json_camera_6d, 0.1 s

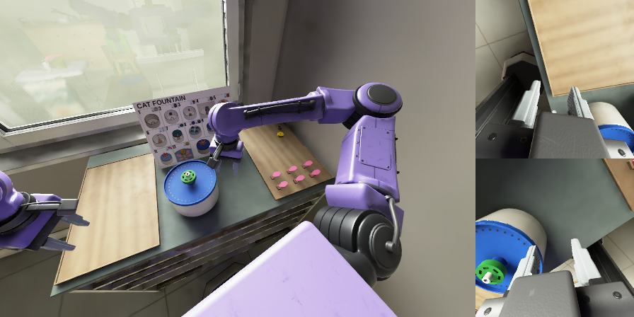R -37 37 557, -4 65 76, 98 16 -8, 50. L -401 185 387, 0 64 77, 2 -77 64, 44. Base. Head -32 50. Camera 613, 0 -64 -77
{"right": {"position": [-0.037, 0.037, 0.557], "rotation": [0.175, -0.743, 0.646, 0.984, 0.158, -0.084], "gripper": 0.050}, "left": {"position": [-0.401, 0.185, 0.387], "rotation": [-1.000, -0.016, 0.013, 0.020, -0.767, 0.641], "gripper": 0.044}, "base": [0.000, 0.000, 0.000], "head": [-0.567, 0.873]}

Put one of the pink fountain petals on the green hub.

{"right": {"position": [0.048, 0.051, 0.584], "rotation": [0.478, -0.646, 0.596, 0.877, 0.386, -0.285], "gripper": 0.048}, "left": {"position": [-0.401, 0.185, 0.387], "rotation": [-1.000, -0.016, 0.012, 0.020, -0.767, 0.641], "gripper": 0.044}, "base": [0.000, 0.000, 0.000], "head": [-0.566, 0.874]}
